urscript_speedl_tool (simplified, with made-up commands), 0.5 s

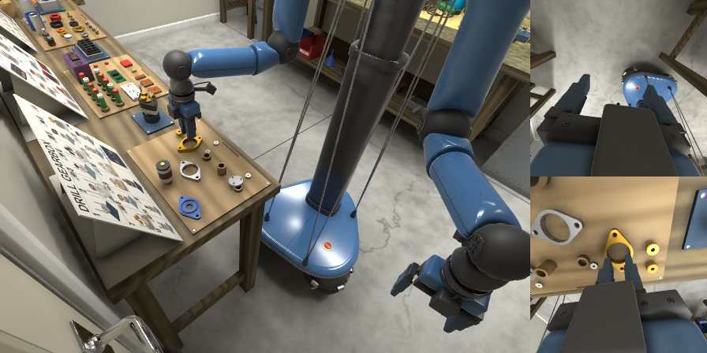R -197 616 711, 0 100 0, -69 0 72, 22. L 345 560 183, 0 100 0, -79 0 61, 94. Base. Camera 1484, 6 75 66, 100 -7 0

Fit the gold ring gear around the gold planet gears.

right: speedl(in_tool([0.001, 0.000, 0.015, 0.01, 0.00, -0.02]), a=5)
right: rq_move(87)
left: speedl(in_tool([0.000, 0.000, 0.000, 0.00, 0.00, 0.00]), a=5)
left: rq_move(0)
set_base([0.000, 0.000, 0.000])
